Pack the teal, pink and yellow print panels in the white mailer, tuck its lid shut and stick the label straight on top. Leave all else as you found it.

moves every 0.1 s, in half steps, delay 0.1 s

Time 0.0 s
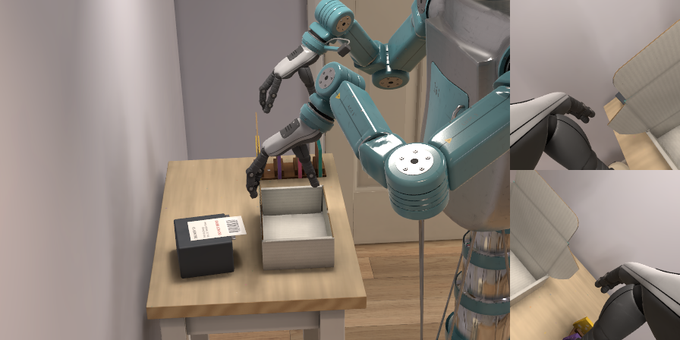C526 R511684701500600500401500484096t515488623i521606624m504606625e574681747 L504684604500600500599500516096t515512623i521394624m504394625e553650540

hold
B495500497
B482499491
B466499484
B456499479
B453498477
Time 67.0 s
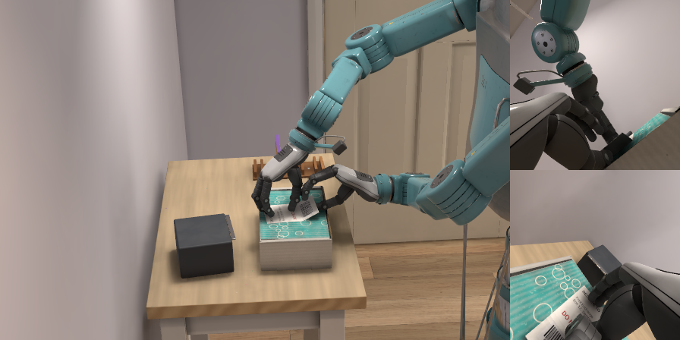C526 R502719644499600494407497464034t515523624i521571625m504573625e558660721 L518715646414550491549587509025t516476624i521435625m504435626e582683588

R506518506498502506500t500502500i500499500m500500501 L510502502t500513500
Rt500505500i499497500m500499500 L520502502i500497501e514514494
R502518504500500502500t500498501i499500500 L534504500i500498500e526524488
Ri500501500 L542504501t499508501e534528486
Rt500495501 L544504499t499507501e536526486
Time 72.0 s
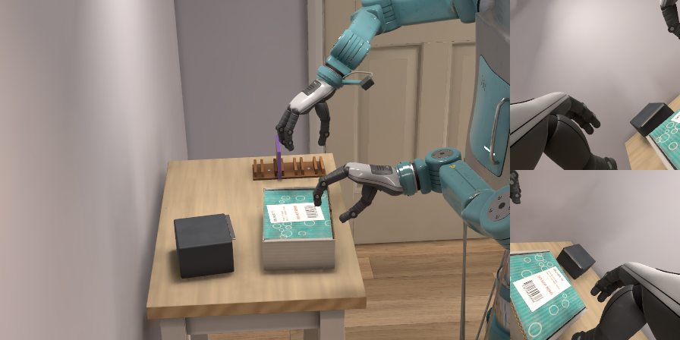C526 R518694672494600492407492465060t515509624i521584625m504584625e570647753 L526697605433574499574567501050t515486624i521421625m504421626e593667534

hold
hold
hold
hold
hold
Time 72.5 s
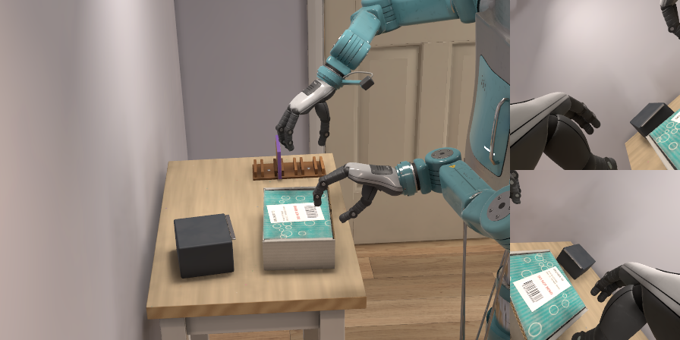C526 R518694672494600492407492465060t515509624i521584625m504584625e570647754 L526697605433574499574567501050t515486624i521421625m504421626e593667534

done
